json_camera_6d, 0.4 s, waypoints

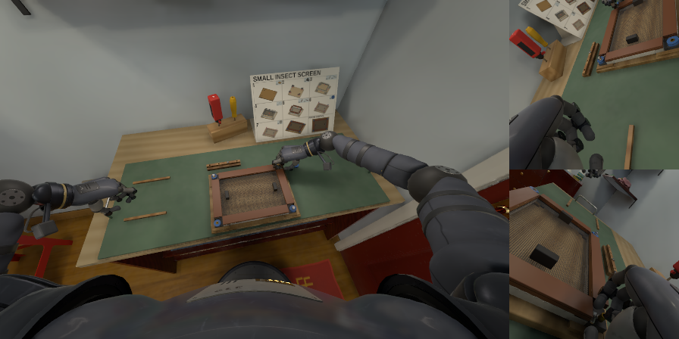R 112 -2 737, -32 55 77, -95 -17 -28, 12, tips 17 27 106, 18 65 108, 6 43 74, -10 40 66, -22 39 59. L -404 112 530, 0 57 82, -67 61 -43, 8, tips 17 -31 106, 18 -64 108, 6 -44 74, -10 -40 66, -22 -39 59. Base. Head 0 55. Camera 1456, 0 -57 -82
{"right": {"position": [0.112, -0.002, 0.737], "rotation": [0.025, 0.819, -0.573, -0.946, -0.166, -0.278], "gripper": 0.012, "thumb": [0.017, 0.027, 0.106], "index": [0.018, 0.065, 0.108], "middle": [0.006, 0.043, 0.074], "ring": [-0.010, 0.040, 0.066], "little": [-0.022, 0.039, 0.059]}, "left": {"position": [-0.404, 0.112, 0.530], "rotation": [0.745, 0.546, -0.384, -0.667, 0.610, -0.427], "gripper": 0.008, "thumb": [0.017, -0.031, 0.106], "index": [0.018, -0.064, 0.108], "middle": [0.006, -0.044, 0.074], "ring": [-0.010, -0.040, 0.066], "little": [-0.022, -0.039, 0.059]}, "base": [0.000, 0.000, 0.000], "head": [-0.002, 0.960]}

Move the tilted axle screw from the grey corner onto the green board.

{"right": {"position": [0.112, -0.002, 0.737], "rotation": [0.018, 0.819, -0.573, -0.946, -0.172, -0.275], "gripper": 0.009, "thumb": [0.017, 0.028, 0.105], "index": [0.018, 0.063, 0.108], "middle": [0.006, 0.044, 0.074], "ring": [-0.011, 0.040, 0.066], "little": [-0.021, 0.039, 0.059]}, "left": {"position": [-0.404, 0.112, 0.530], "rotation": [0.744, 0.546, -0.385, -0.669, 0.610, -0.426], "gripper": 0.008, "thumb": [0.017, -0.031, 0.106], "index": [0.018, -0.063, 0.108], "middle": [0.006, -0.044, 0.074], "ring": [-0.010, -0.040, 0.065], "little": [-0.021, -0.039, 0.059]}, "base": [0.000, 0.000, 0.000], "head": [-0.002, 0.960]}
